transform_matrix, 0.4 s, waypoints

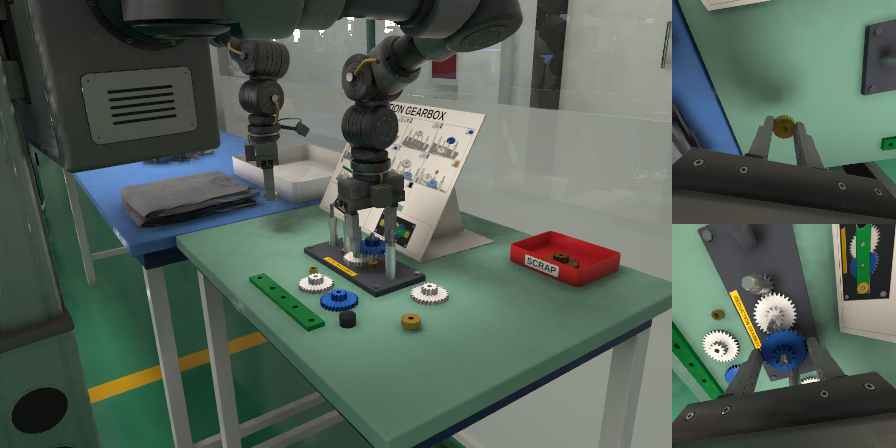R 443 -86 862, 0 0 -100, 98 -18 0, 62. L 422 234 893, 0 0 -100, -49 -87 0, 28. Base. Camera -143 -775 1220, 56 76 -33, 80 -60 -5
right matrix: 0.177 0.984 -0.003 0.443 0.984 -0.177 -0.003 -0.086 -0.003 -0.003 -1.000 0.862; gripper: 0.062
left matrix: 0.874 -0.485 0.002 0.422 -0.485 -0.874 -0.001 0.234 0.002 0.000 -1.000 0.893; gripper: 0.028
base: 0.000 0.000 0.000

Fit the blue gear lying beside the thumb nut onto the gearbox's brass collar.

right matrix: 0.176 0.984 -0.001 0.443 0.984 -0.176 -0.002 -0.085 -0.002 0.000 -1.000 0.838; gripper: 0.052
left matrix: 0.874 -0.485 0.002 0.422 -0.485 -0.874 -0.001 0.234 0.002 0.000 -1.000 0.894; gripper: 0.000
